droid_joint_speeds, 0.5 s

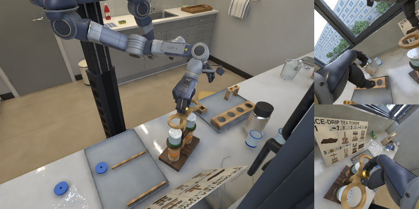R joints -43 71 52 33 -85 -99 99, 592 -45 306, 0 0 -100, 7 -100 0, 24, tips 16 26 124, 24 65 126, 6 66 125, -10 43 56, -22 42 51. L joints 69 19 -79 111 2 -53 19, 542 201 311, 42 -1 -91, -91 2 -42, 72, tips 15 -3 125, 24 -90 125, 6 -90 125, -10 -40 66, -22 -39 59. Torso joints 780. Base. Camera 872 -546 800, -51 58 -64, 76 65 -1

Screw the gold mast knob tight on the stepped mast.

[-0.43, -0.48, 0.03, 1.15, 0.50, 0.73, -1.80, 0.59, -0.001, -0.019, 0.001, 0.000, 0.022, 0.001, 0.000, 0.019, 0.001, 0.000, -0.001, 0.004, 0.001, -0.006, 0.006, -0.01, 0.00, 0.00, -0.01, 0.00, 0.00, 0.01, 0.24, 0.000, 0.000, 0.000, 0.000, 0.000, 0.000, 0.000, 0.000, 0.000, 0.000, 0.000, 0.000, 0.000, 0.000, 0.000, 0.001, 0.000, 0.000, 0.000]
